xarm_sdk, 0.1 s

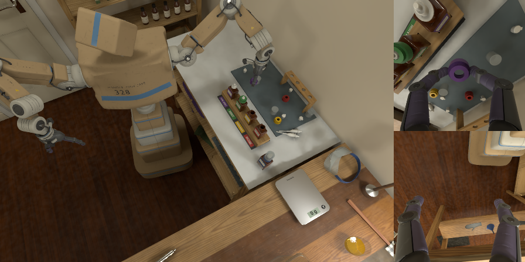R 301 -362 186, 0 0 -100, 0 100 0, 126, tips 0 -74 146, 0 74 147. L 141 632 156, 0 1 -100, -85 52 1, 35, tips 0 26 145, 0 -26 146. Base. Camera 823 144 1145, -42 10 -90, 25 97 -1
right.set_servo_cartesian([301.3, -362.1, 185.7, -179.9, -0.1, 179.9])
right.set_gripper_position(850)
right.move_thumb(0.0, -74.4, 146.1)
right.move_index(0.0, 73.6, 146.7)
left.set_servo_cartesian([141.1, 631.8, 155.7, 179.6, 0.4, -121.6])
left.set_gripper_position(236)
left.move_thumb(0.0, 25.7, 145.4)
left.move_index(0.0, -25.9, 145.7)
base.move(0.0, 0.0, 0.0)

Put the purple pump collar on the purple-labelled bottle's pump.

right.set_servo_cartesian([301.2, -362.1, 185.3, -180.0, -0.1, 179.9])
left.set_servo_cartesian([139.3, 601.4, 170.8, 179.9, 0.0, -100.5])
left.set_gripper_position(137)
left.move_thumb(0.0, 13.1, 141.6)
left.move_index(0.0, -7.5, 139.8)
base.move(-0.1, 0.0, 0.0)
